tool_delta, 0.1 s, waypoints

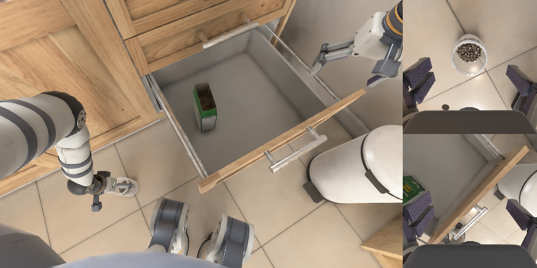R 344 369 297, 3 100 9, 94 0 -35, 120. L -347 779 72, 1 100 5, 100 -1 -1, 120. Camera 927, 0 93 36, 100 0 0

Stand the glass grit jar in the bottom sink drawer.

R500499500500499499500 L500500557500500499501
